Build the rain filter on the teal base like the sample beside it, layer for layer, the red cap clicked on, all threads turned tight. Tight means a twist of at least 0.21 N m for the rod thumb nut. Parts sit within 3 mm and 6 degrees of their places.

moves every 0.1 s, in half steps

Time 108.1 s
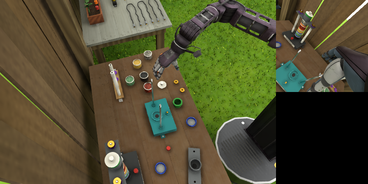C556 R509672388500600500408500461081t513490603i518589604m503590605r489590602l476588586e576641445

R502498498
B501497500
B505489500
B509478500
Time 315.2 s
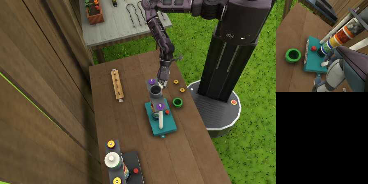C556 R510735420500600500473500404029t513510591i513568591m505536562r491534555l482533550e496660499

B504515477
B505523465
R506498496 B507530454
B509535444
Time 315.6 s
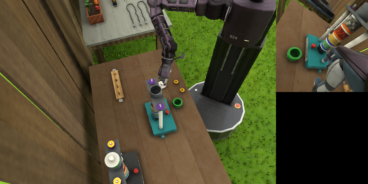C556 R512735424500600500463500407029t513510591i513568591m505536562r491534555l482533550e506660504

B510539437
B512544430
B513547426
B513548425
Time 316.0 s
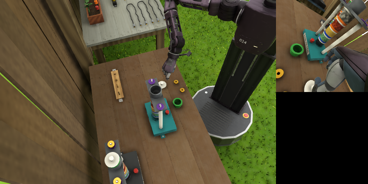C556 R518735432500600500447500415029t513510591i513568591m505536562r491534555l482533550e530660512

B513548425
B513546427
B512544430
B511541434
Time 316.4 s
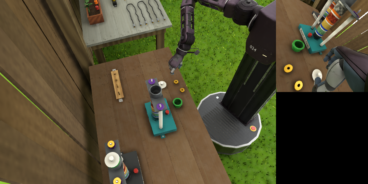C556 R528735440500600500427500431029t513510591i513568591m505536562r491534555l482533550e556660515

B510536442
B508531451
B506525462
B504517474
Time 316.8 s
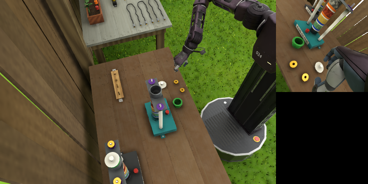C556 R535735444500600500418500443029t513510591i513568591m505536562r491534555l482533550e574660514

B502509486
hold
hold
hold
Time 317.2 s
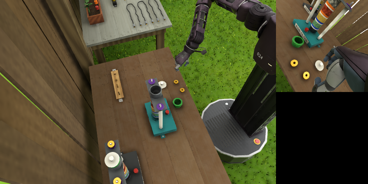C556 R536735444500600500416500445029t513510591i513568591m505536562r491534555l482533550e577660513

hold
hold
R498510498500494500500
R494526498500488500500
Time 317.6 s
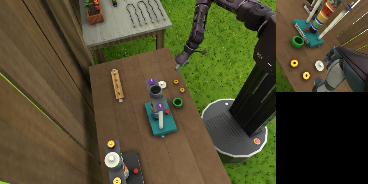C556 R535736444500600500417500444029t513510591i513568591m505536562r491534555l482533550e577660513

R490544498500478500500
R486558498500470500500
R484568498500466500500
R484570496500464500500
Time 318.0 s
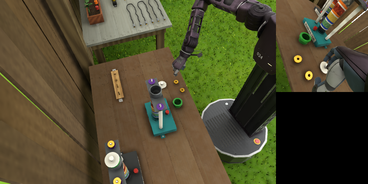C556 R533747444500600500430500429029t513510591i513568591m505536562r491534555l482533550e571663509

R484564496500466502500
R486554498500472502500
R492544498500480500500
R496534498500488500500
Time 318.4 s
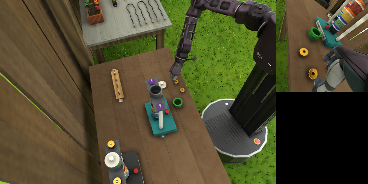C556 R529760444500600500446500416029t513510591i513568591m505536562r491534555l482533550e563666502

R498520500
hold
hold
R502498498
hold
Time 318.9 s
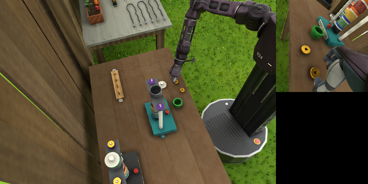C556 R529762444500600500448500414029t513510591i513568591m505536562r491534555l482533550e562668501

Rt501499503i500502505m500500504
Rt502494509i501509511m499504519
Rt503486512i502516512m499523536
Rt499483509i504517507m500544537
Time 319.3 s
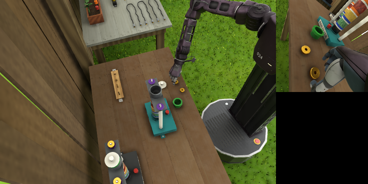C556 R529762444500600500448500414051t515500602i514582604m504547591r491534555l482533550e562668501

Rt499487504i505508503m501545523
Rt498492500i505503500
Ri503501500m501516500
hold
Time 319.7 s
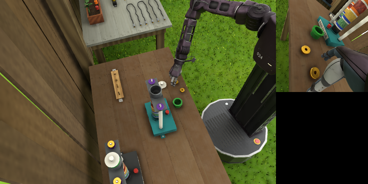C556 R529762444500600500448500414081t513490603i520587605m505587605r491534555l482533550e562668501

Rt500505501i501496500m500493500
R502508500t500511501i500488501m500488500
R502516500t500514501i500487500m500488500
R500518500t500512500i500489500m500488500
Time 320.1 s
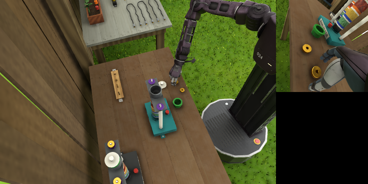C556 R529765444500600500448500415061t513502605i520575605m505576605r491534555l482533550e563669501

R500514500t500511500i500490500m500490500
R500512500t500505500i500495500m500495500
R500510498t500505500i500496500m500497500
R502508498502500500500t500505500i500499500m500498500r500500499l501500500
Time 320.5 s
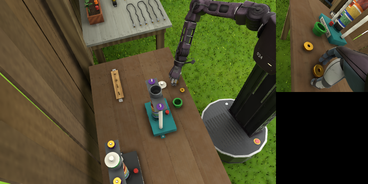C556 R529767444500600500448500414046t513510605i520568605m505568605r491534555l482533550e563672500

R500506498t500503500i500499500r501500500
Rt500503500i500497500m500497500r500500499
Rt500499500i500499500m500500499r500500501
Rt500499500m500501500
Rm500501500
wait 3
